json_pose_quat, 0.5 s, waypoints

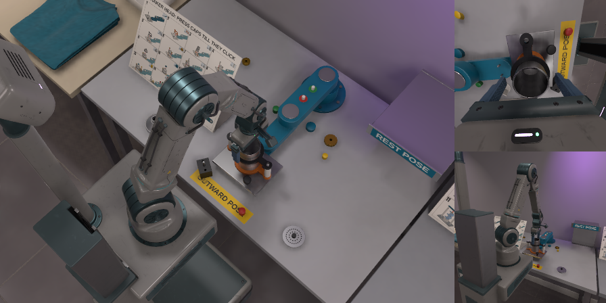R 405 -40 156, 0 0 -100, -100 0 0, 104. Base. Camera -160 -522 1555, 32 33 -89, 68 -73 -3
{"arm": {"position": [0.405, -0.040, 0.156], "rotation": [0.000, -0.707, 0.708, 0.001], "gripper": 0.104}, "base": [0.000, 0.000, 0.000]}

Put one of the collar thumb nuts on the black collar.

{"arm": {"position": [0.429, -0.029, 0.252], "rotation": [-0.008, -0.768, 0.640, -0.007]}}
